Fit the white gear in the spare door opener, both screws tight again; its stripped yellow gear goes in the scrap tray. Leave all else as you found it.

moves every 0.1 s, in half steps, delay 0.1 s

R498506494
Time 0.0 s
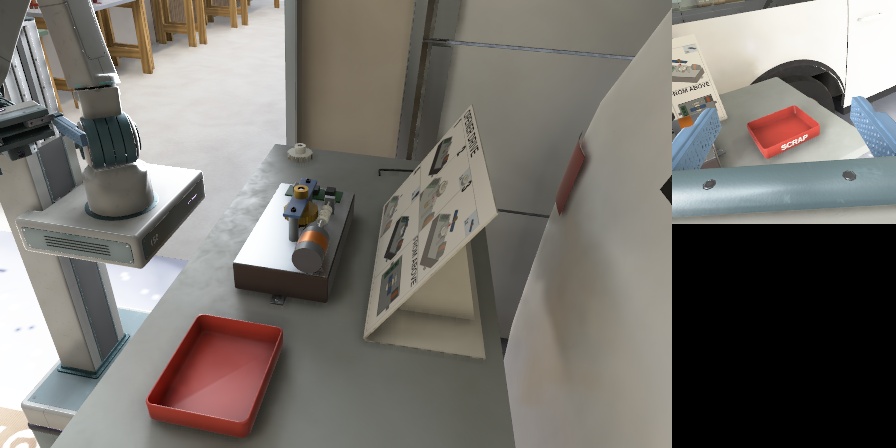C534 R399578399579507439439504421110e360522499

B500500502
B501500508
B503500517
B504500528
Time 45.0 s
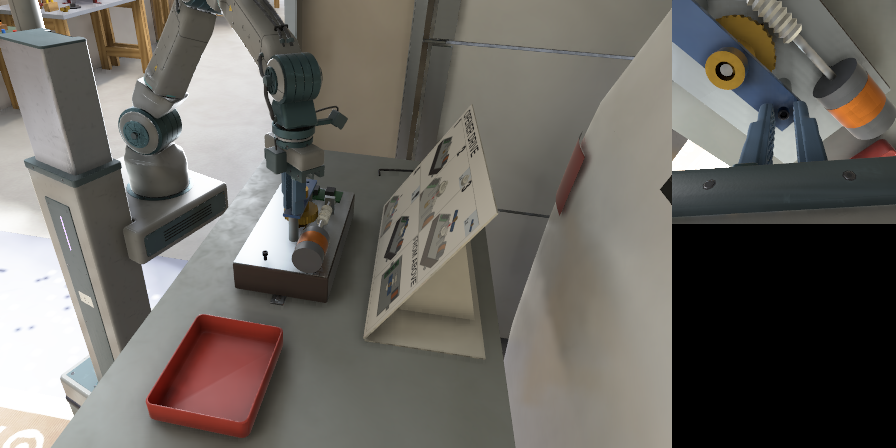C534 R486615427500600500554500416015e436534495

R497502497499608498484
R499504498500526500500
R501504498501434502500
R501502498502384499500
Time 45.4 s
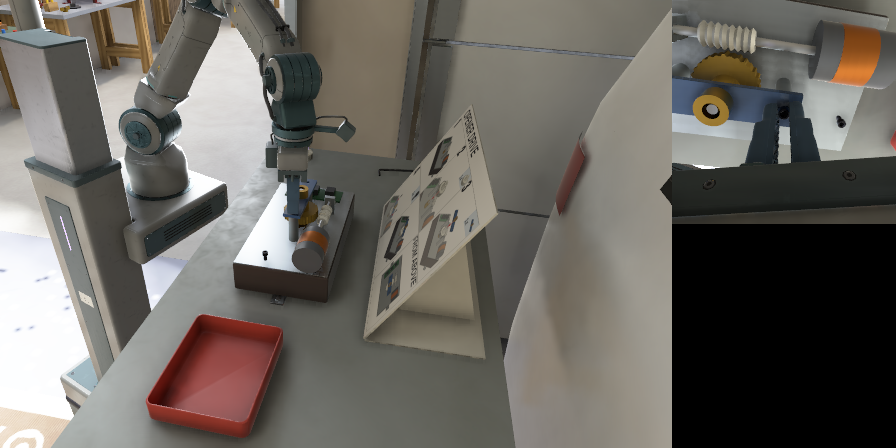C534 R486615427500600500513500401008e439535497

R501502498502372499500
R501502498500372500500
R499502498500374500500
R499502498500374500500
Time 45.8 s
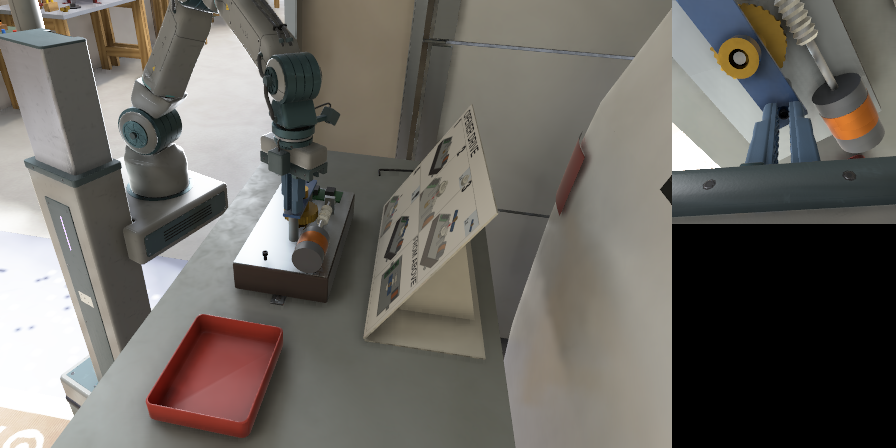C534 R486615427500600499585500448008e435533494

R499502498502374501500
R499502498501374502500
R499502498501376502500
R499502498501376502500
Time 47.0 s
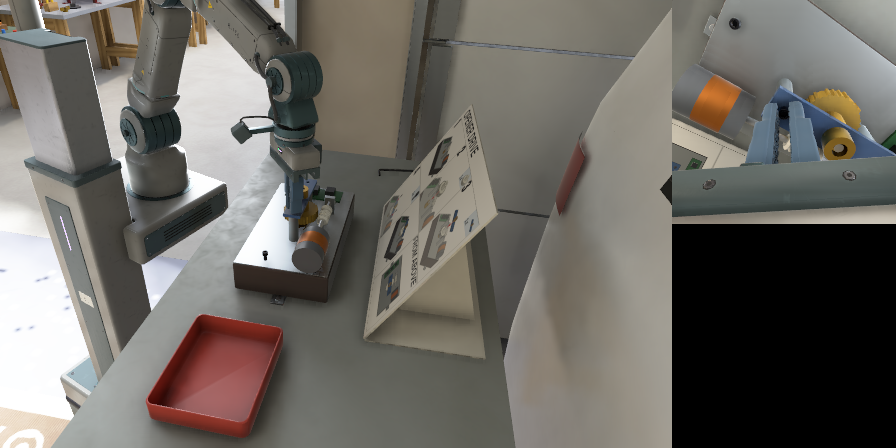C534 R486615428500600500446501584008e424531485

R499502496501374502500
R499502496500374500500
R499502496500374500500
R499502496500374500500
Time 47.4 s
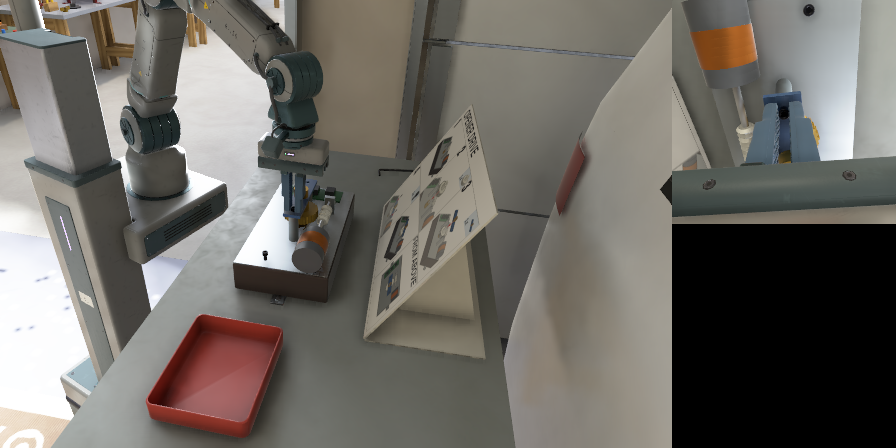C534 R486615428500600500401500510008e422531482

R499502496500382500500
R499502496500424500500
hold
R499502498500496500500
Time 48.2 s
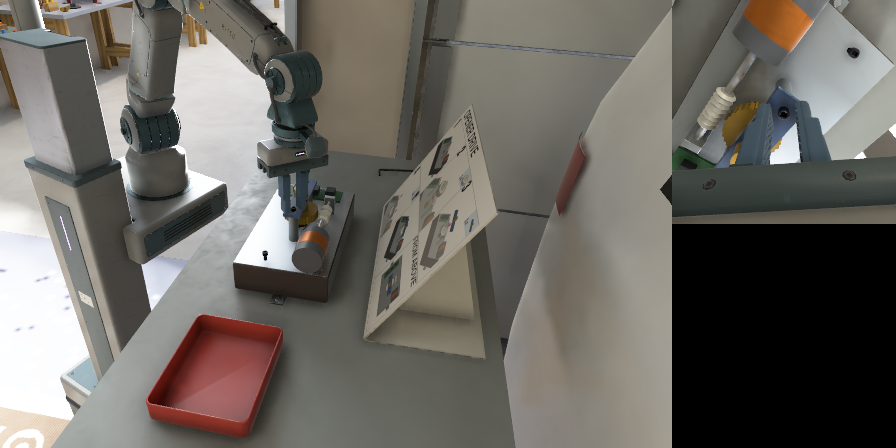C534 R485614428500600500413500450018e420531480

R499504498500620500500
R500504500499624498500
R499502498499626498500e510496520
R499502498500626500500
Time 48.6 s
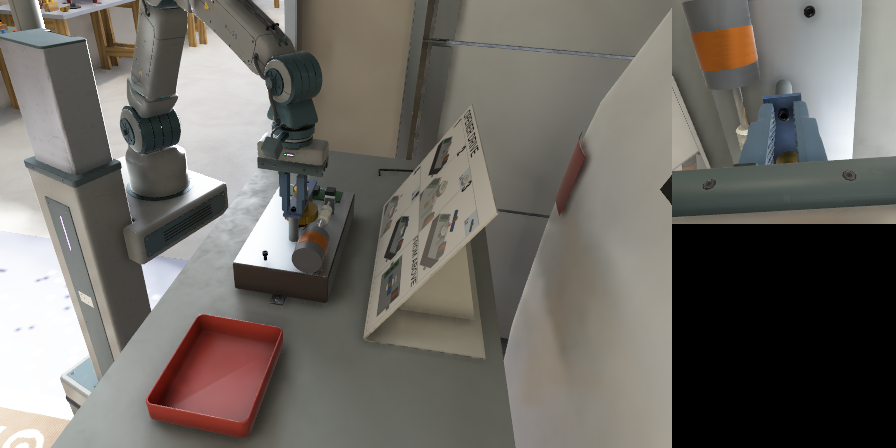C534 R486615427500600500405500531015e422531482

R499502496500626500500
R499502498500626500500
R499502498499626498500
R499502498499626498500
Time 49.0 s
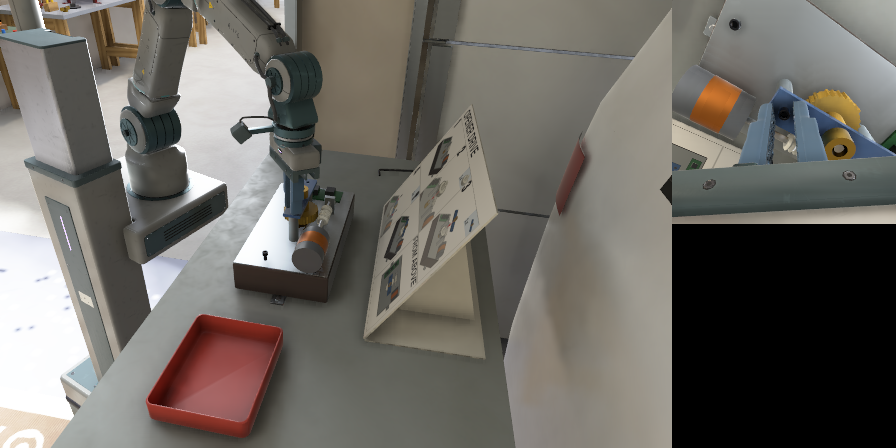C534 R486614427500600500466500594015e425531485

R499504498500626500500
R499502498500626500500
R499502498500624500500
R499502498499624498500
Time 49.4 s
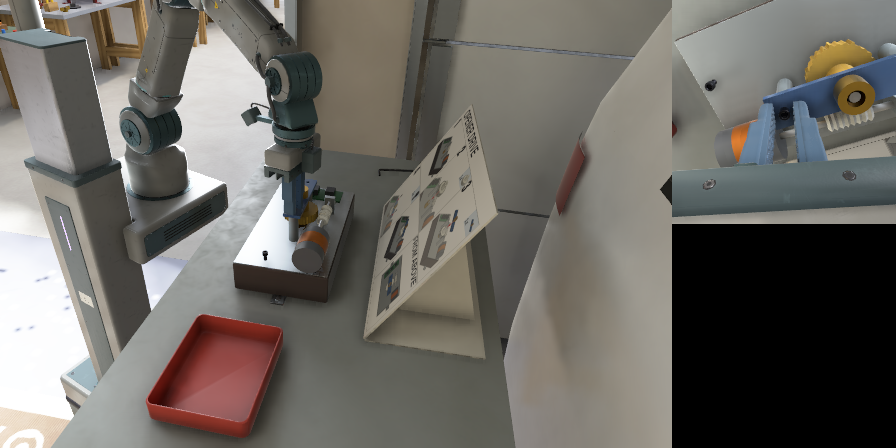C534 R486615427500600500552500585015e428532488

R499502498499626498500e511498522
R499502496500626500500
R499502496500626500500
R499504498499626498500
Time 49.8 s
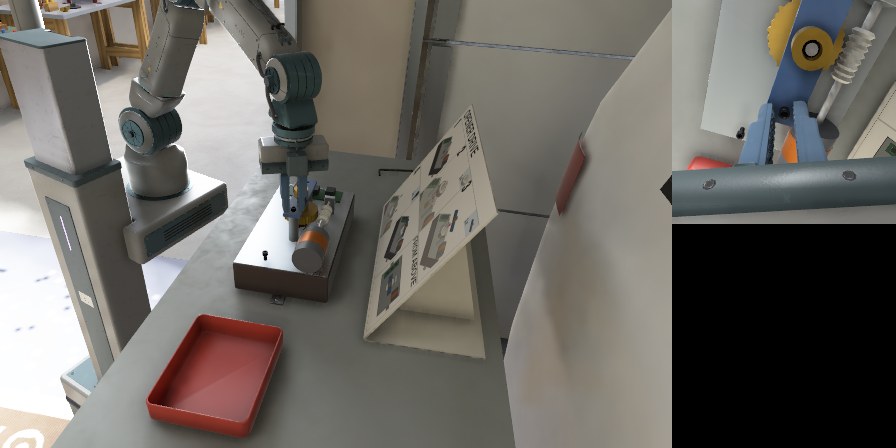C534 R486615427500600500599500513015e431532490

R499504498499626498500
R498502499499626498500
R499502498500624500500
R499502498500624500500
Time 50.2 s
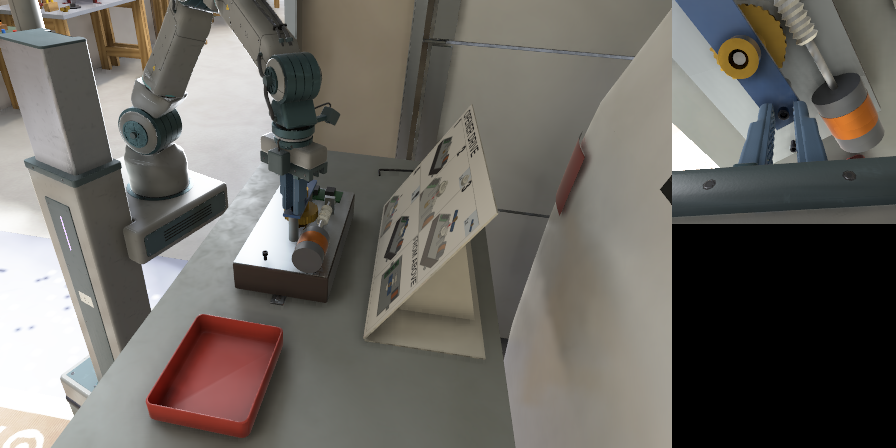C534 R486615428500600500572500430015e435533494

R501502496500626500500
R499502498499610498485
R499504498500526500500
R499502496500434500500
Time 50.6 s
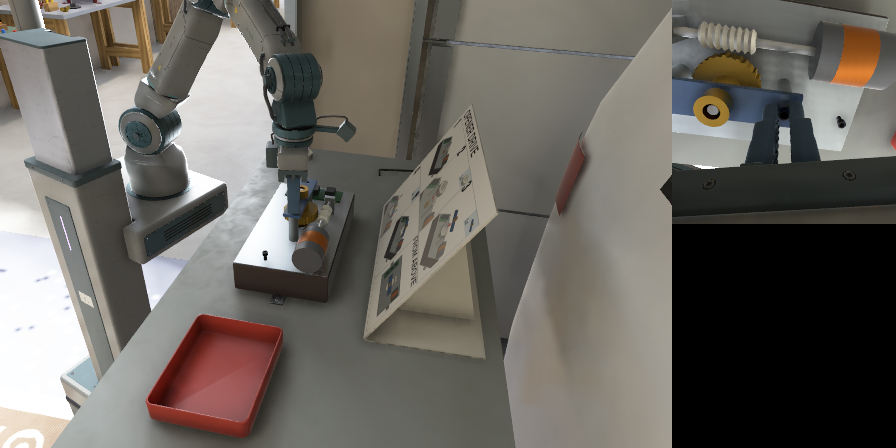C534 R486615427500600500501500400008e440535498

R499502496500384500500
R499502496500374500500e468484491
R499502496501374502500
R499502496501374502500
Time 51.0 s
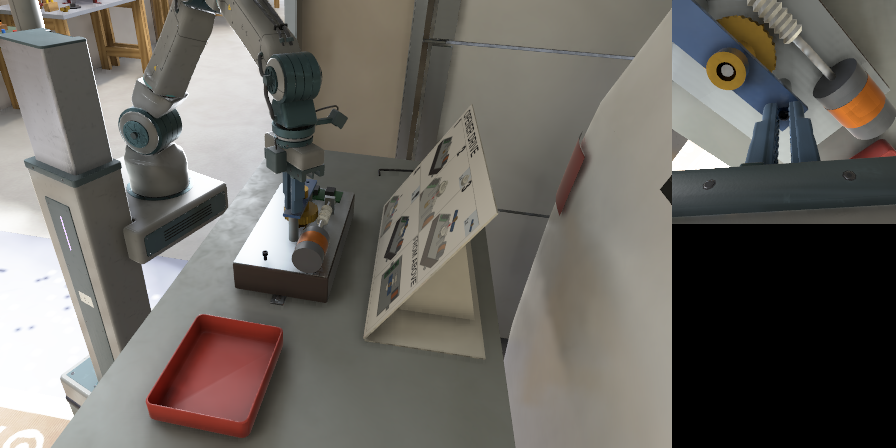C534 R486615428500600499572500430008e436534495

R499502496501376502500
R499502496502376499500
R499502496502374501500
R499502498501374502500
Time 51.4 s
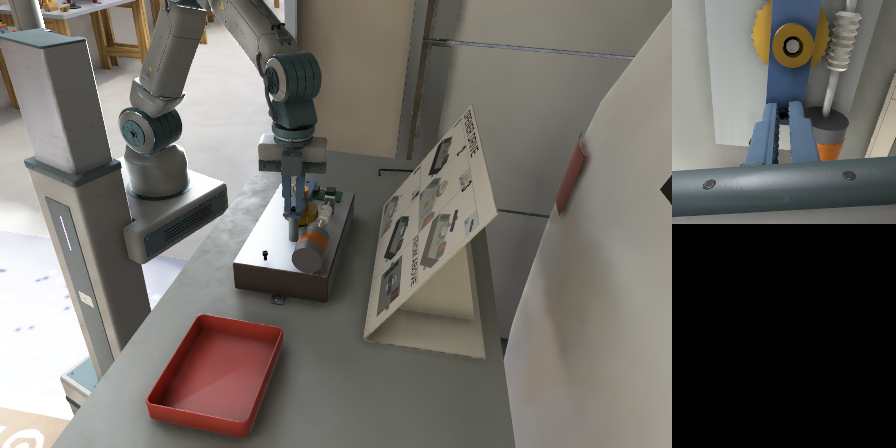C534 R486615428500600500599500512008e432532491

R499502498500374500500
R499502498500374500500
R499502498501374502500
R499502498501374502500
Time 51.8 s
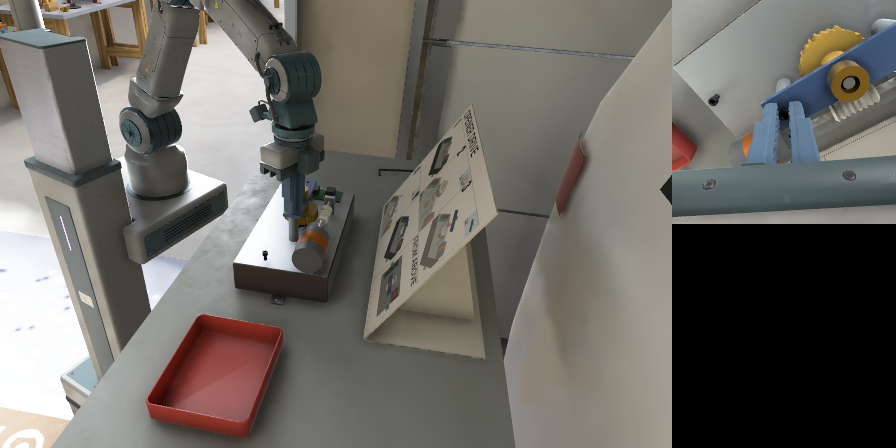C534 R486615428500600500552500585008e428532488

R499502498501374502500
R499502498502374499500
R499502498502376499500
R499502498501376502500e483496493
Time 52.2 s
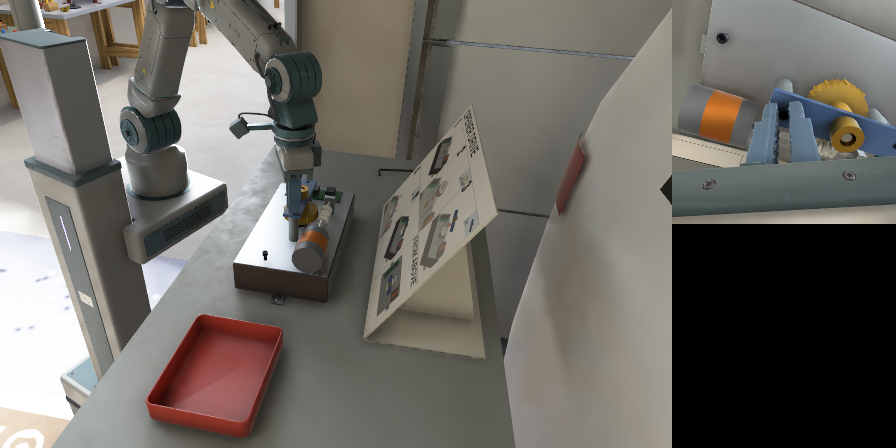C534 R486615427500600500466500594008e426531486

R499502498501374502500
R499502498500374500500
R499502498502374499500
R499502498501374502500
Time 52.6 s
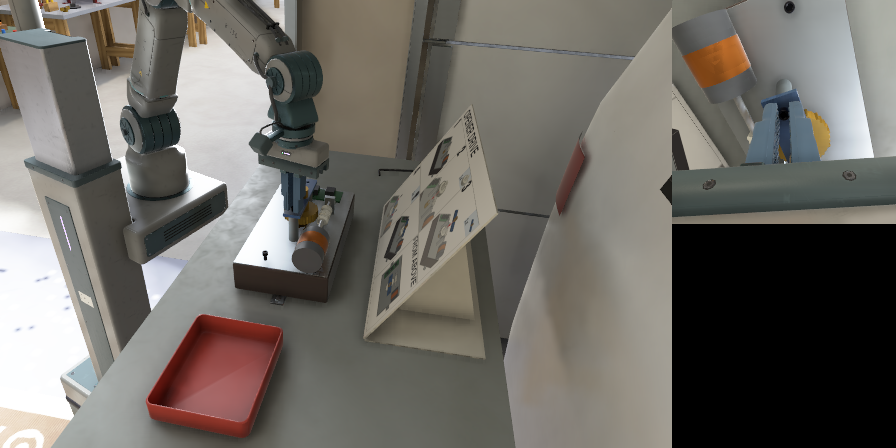C534 R486614427500600499405500532008e422531482

R499502498501374502500
R499502498500382500500
R499502498502424499500
hold
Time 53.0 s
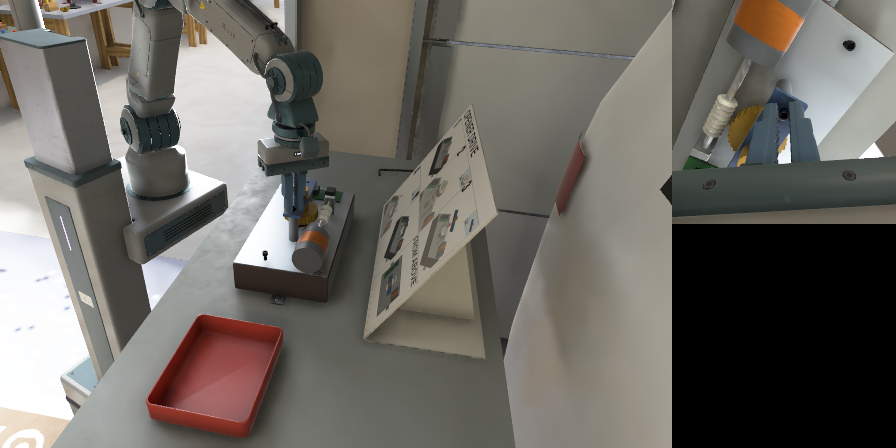C534 R486614427500600499413500450008e420531480

hold
R499502498500500500500
R499502498500508500510
R499502498500550500507
R499502498500596500500
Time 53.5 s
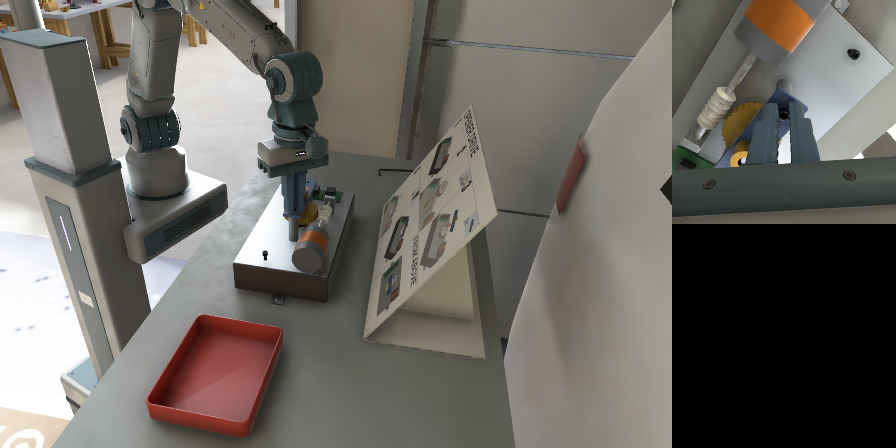C534 R486614427500600500415500447015e420531480

R499502498499620498500
R497504497499624498500
R497504497500626500500
R499502498500626500500
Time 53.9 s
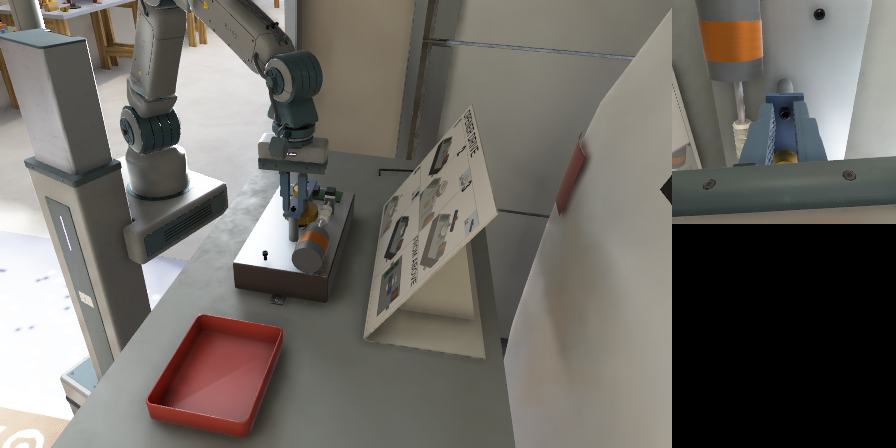C534 R486614428500600500402500521015e422531482

R501502498500626500500e510496520
R499502498499626498500
R497502497499626498500
R499502498500624500500
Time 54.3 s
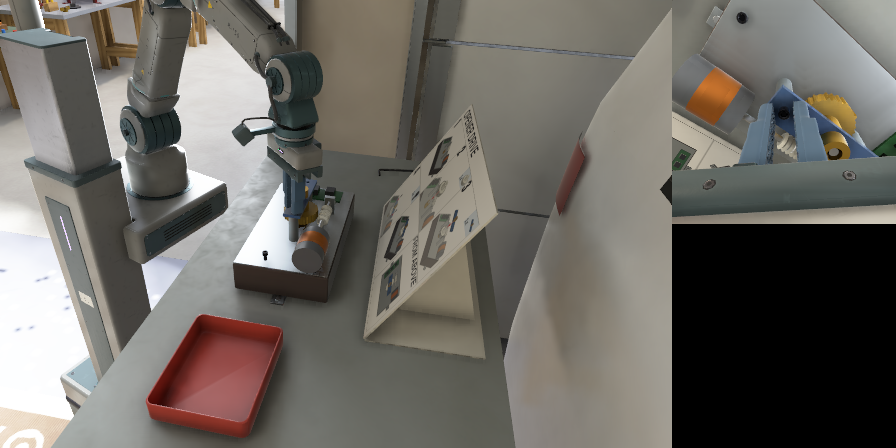C534 R486615427500600500456500590015e424531485

R499502498500624500500
R499504496500626500500
R499502498499626498500
R499502498499626498500
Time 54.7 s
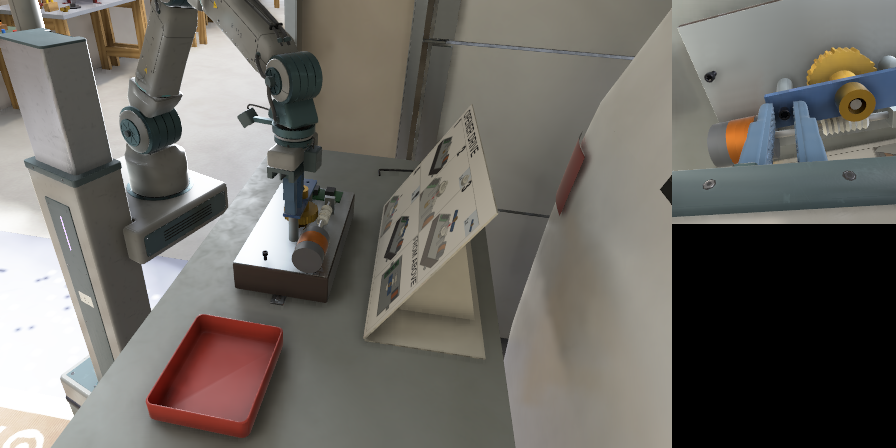C534 R486615427500600500542500591015e428531488

R499502498500626500500
R499502498500626500500
R499502498499626498500
R498504499499624498500e511500524
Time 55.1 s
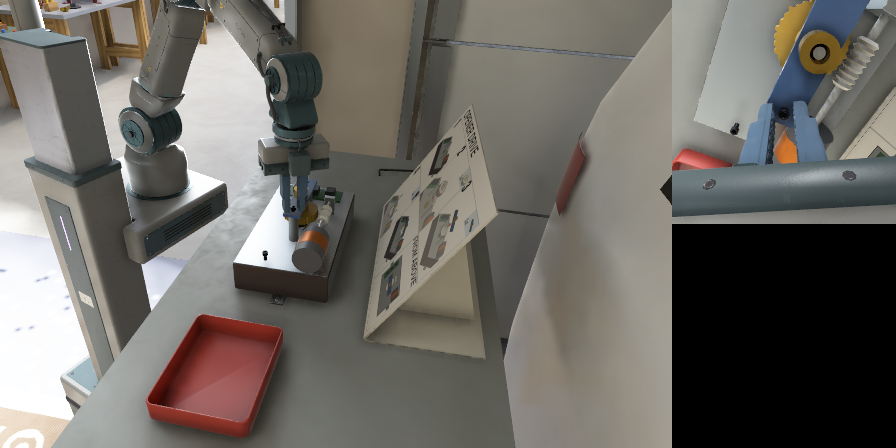C534 R486615427500600500597500523015e431532491

R499504498499624498500
R499502496500626500500
R499502498500626500500
R499502498499626498500
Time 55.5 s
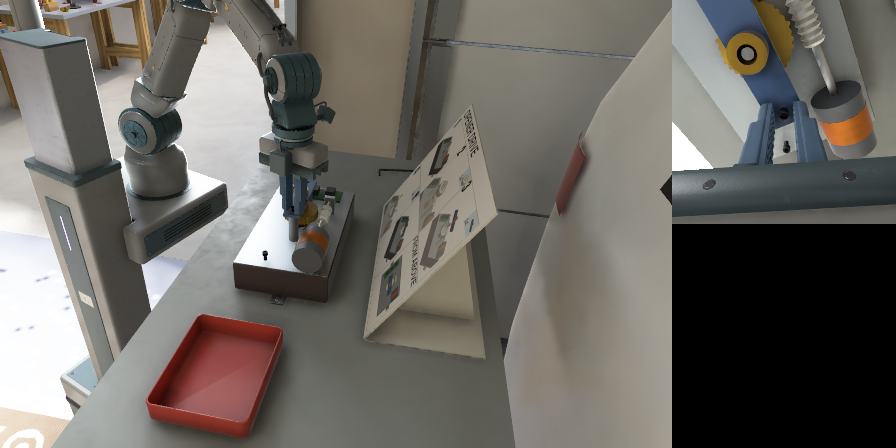C534 R486615427500600500579500439015e435533494

R499502498499626498500
R499502496500610500485
R501502496500526500500
R501502498500434500500
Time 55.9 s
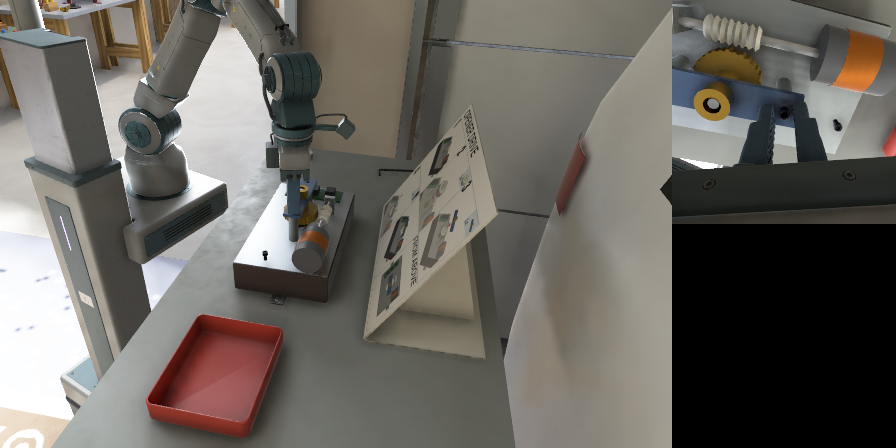C534 R486615428500600500505500400009e440535497

R499502498500384500500
R499502498500372500500
R499502498502372499500
R499502498502374501500
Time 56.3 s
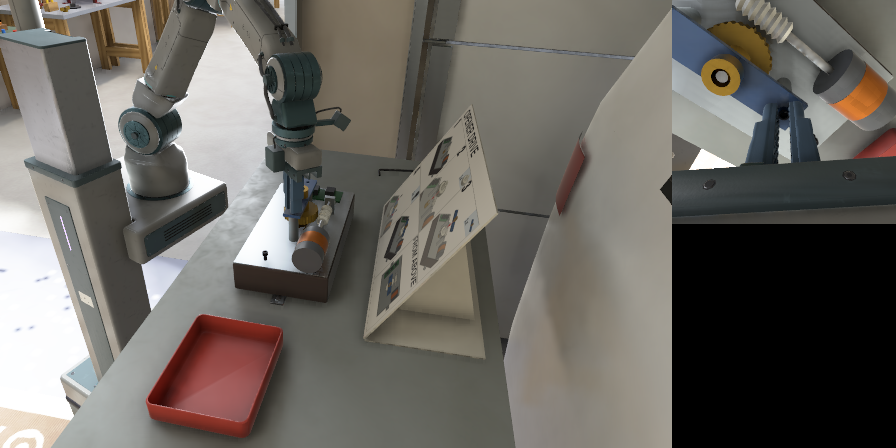C534 R486615427500600499563499423008e436534495

R499502498501376502500
R499502498501374502500e477490492
R499502498500374500500
R499502498502374501500
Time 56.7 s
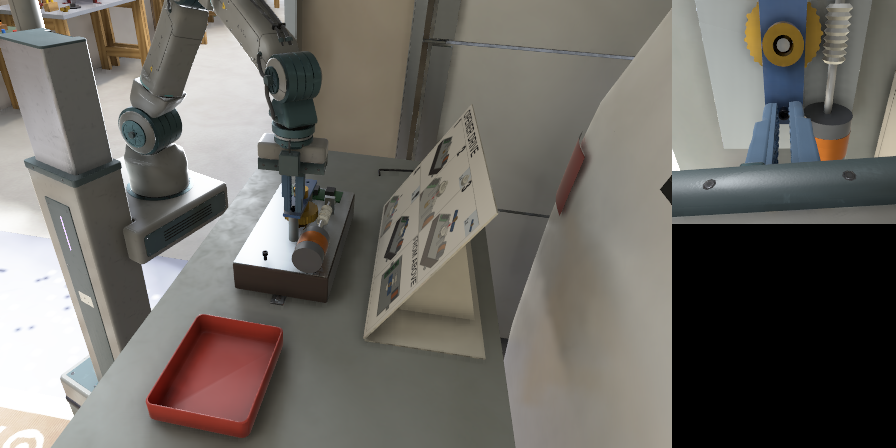C534 R486615427500600499600500501008e432532491

R499502498501374502500
R499502498501374502500
R499502498500376500500
R499502498502376501500
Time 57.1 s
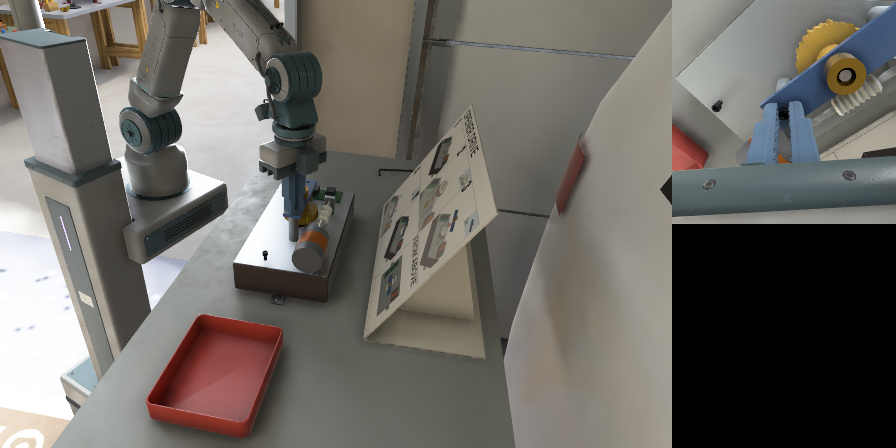C534 R486614427500600499561500579008e428531488

R499502498502374501500
R499502498501374502500
R499502498500374500500
R499502496500374500500
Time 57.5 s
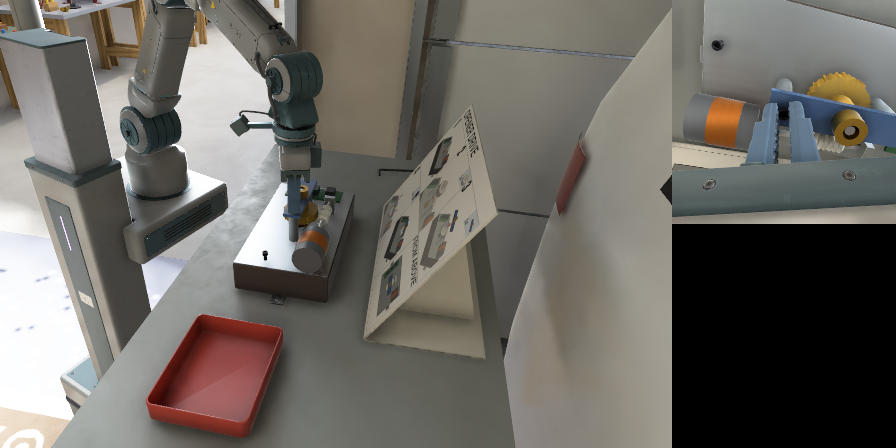C534 R486614428500600500477500597008e426531486

R499502496500374500500
R499502496501374502500e483496493
R499502496501374502500
R499502498502376501500
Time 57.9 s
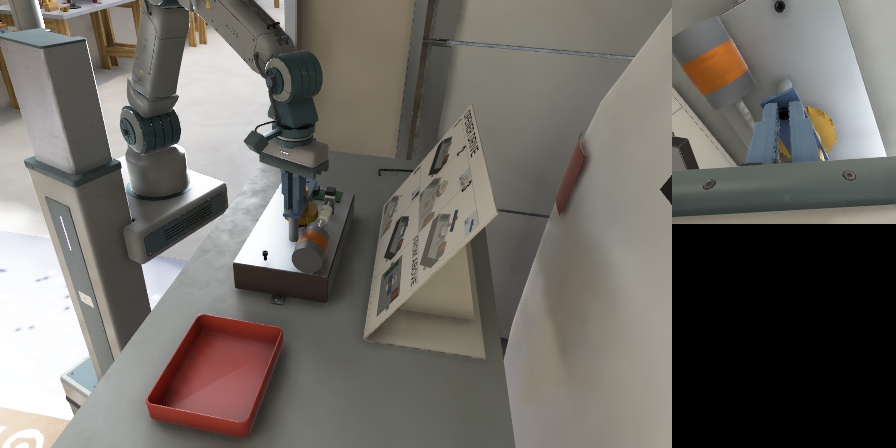C534 R486614428500600500409500542008e423531483

R499502498502376499500
R499502498500382500500
R499502496500424500500
R499502496500470500500
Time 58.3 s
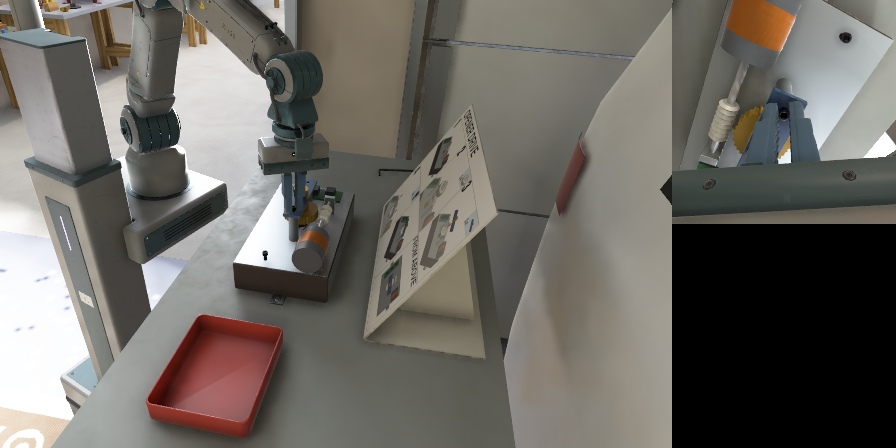C534 R486614428500600500410500457008e420531480

hold
hold
R499502498500548500510
R499502498500596500507
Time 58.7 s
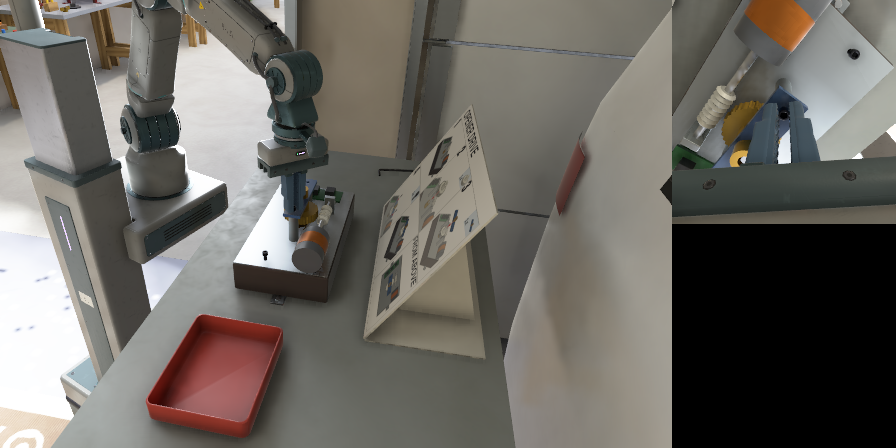C534 R486614428500600500416500446008e419531479

R499502498499618498500
R499502498499618498500
R499502498499620498500
R499504498500620500500
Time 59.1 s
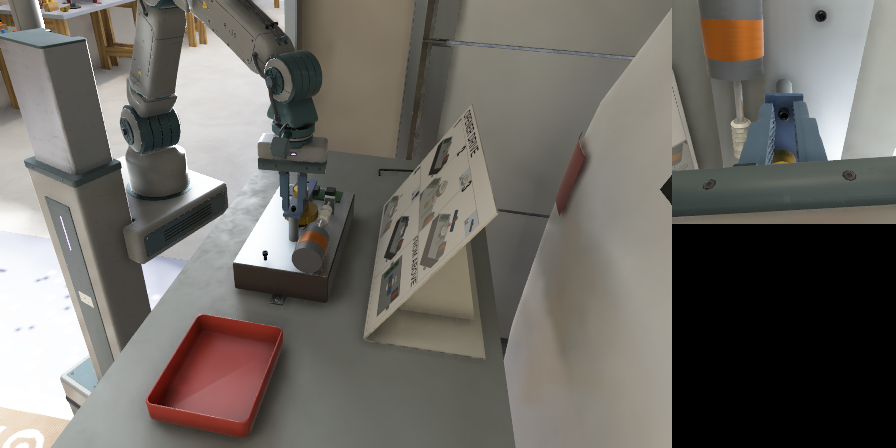C534 R485614428500600500401500517015e422531482

R499504498500620500500
R499502496500618500500
R499502498500618500500
R499502498499620498500e508498519
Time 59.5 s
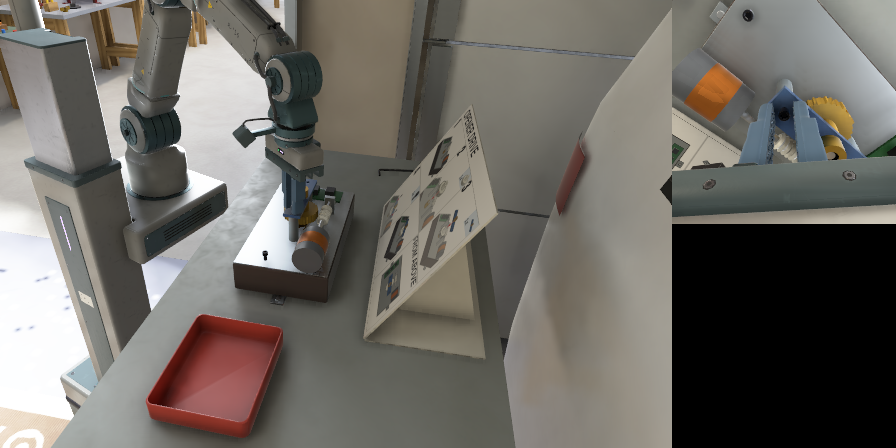C534 R486614427500600500448500586015e425531485

R499502498499620498500
R497502497500620500500
R499504498500620500500
R501504498500618500500
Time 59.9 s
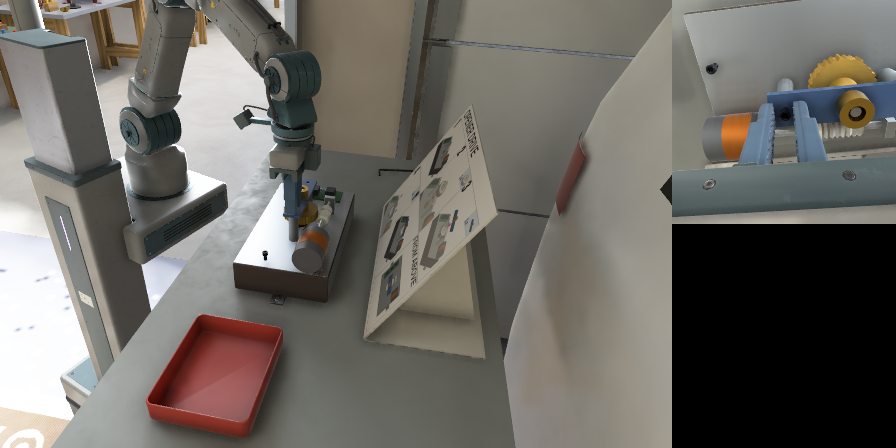C534 R485614427500600500531500595015e427531487

R499502498499618498500
R499502498499620498500
R499502498499620498500
R499502498500620500500
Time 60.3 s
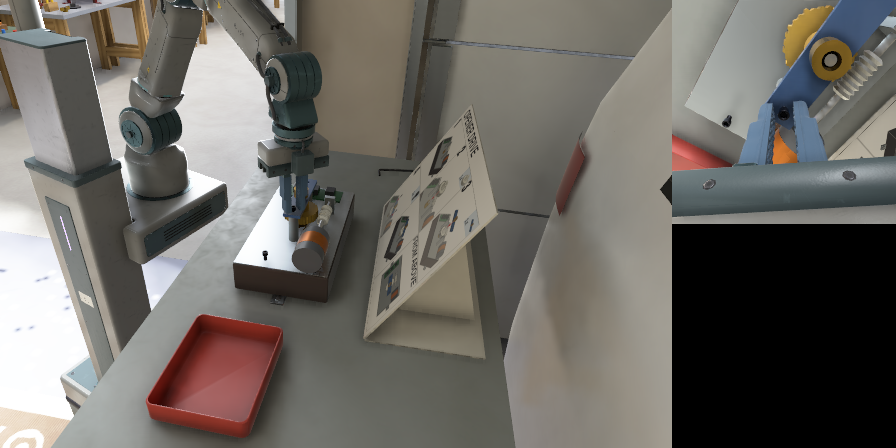C534 R486615427500600500592500540015e430532490

R499502498500618500500
R499502498499618498500
R499502496499620498500
R499502498500620500500e514502525
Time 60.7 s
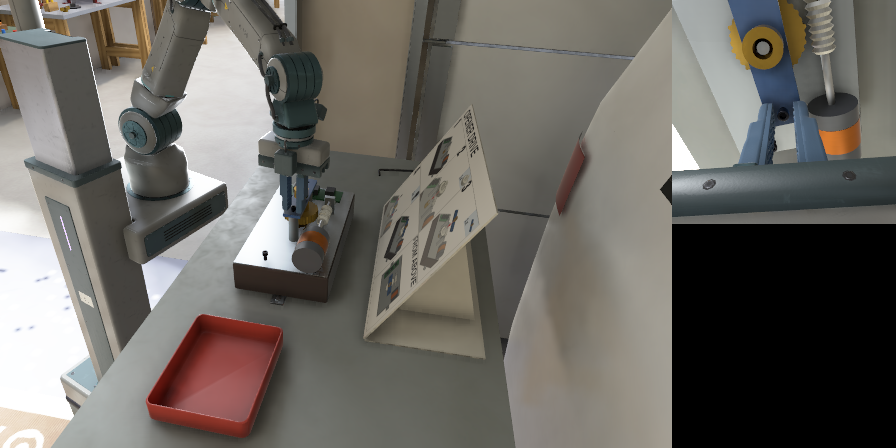C534 R486615427500600500590500457015e434533493

R499504498500620500500
R499502496499604498484
R499502498499524498500
R499502498500438500500
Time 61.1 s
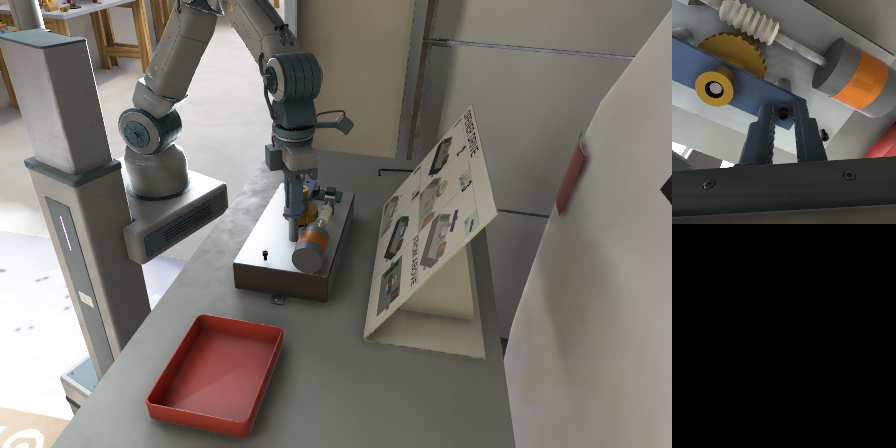C534 R486615427500600500530500405009e437534496

R499502498501390502500
R499502498501380502500
R499502498502380499500
R499502498502380499500
